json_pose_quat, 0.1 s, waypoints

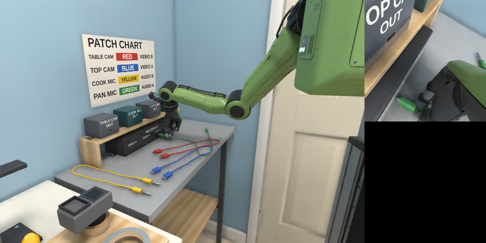R 531 -405 827, 21 22 -95, -29 -92 -28, 0, tips 13 38 125, 24 52 126, 7 49 125, -10 40 61. Base. Camera 287 498 1174, 18 -94 -29, -98 -19 -1
{"arm": {"position": [0.531, -0.405, 0.827], "rotation": [0.128, -0.975, 0.161, -0.084], "gripper": 0.000, "thumb": [0.013, 0.038, 0.125], "index": [0.024, 0.052, 0.126], "middle": [0.007, 0.049, 0.125], "ring": [-0.010, 0.040, 0.061]}, "base": [0.000, 0.000, 0.000]}

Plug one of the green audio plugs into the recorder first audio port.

{"arm": {"position": [0.548, -0.412, 0.827], "rotation": [0.133, -0.975, 0.157, -0.088], "thumb": [0.016, 0.057, 0.119], "index": [0.022, 0.043, 0.123], "middle": [0.006, 0.044, 0.122], "ring": [-0.010, 0.041, 0.058]}, "base": [0.000, 0.000, 0.001]}
